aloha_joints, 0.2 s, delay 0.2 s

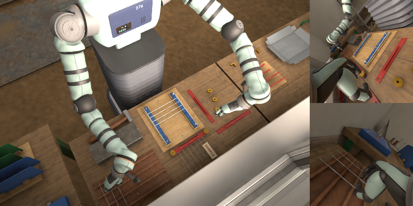R joints 39 23 -11 64 25 -110 139, 573 -381 34, 18 0 -98, 0 -100 0, 5, tips 14 27 90, 15 52 92, 5 36 63. L joints 63 40 -53 51 135 -93 -63, 558 204 98, 0 0 -100, 21 98 0, 19, tips 14 -17 91, 14 -61 92, 5 -36 62. Torso joints 251. Base. Camera 709 -263 1001, -37 22 -90, 52 85 0
[1.093, 0.695, -0.933, 0.882, 2.348, -1.617, -1.100, 0.24, 0.014, -0.017, 0.091, 0.014, -0.061, 0.092, 0.005, -0.036, 0.062, 0.673, 0.394, -0.194, 1.125, 0.432, -1.921, 2.427, 0.06, 0.014, 0.027, 0.090, 0.015, 0.052, 0.092, 0.005, 0.036, 0.063, 0.251, 0.000, 0.000, 0.000]

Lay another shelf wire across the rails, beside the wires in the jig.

[1.093, 0.696, -0.934, 0.882, 2.347, -1.617, -1.100, 0.23, 0.014, -0.016, 0.091, 0.014, -0.061, 0.092, 0.005, -0.036, 0.062, 0.682, 0.377, -0.216, 1.067, 0.404, -1.871, 2.442, 0.07, 0.014, 0.027, 0.090, 0.015, 0.051, 0.092, 0.005, 0.037, 0.062, 0.251, 0.000, 0.000, 0.000]
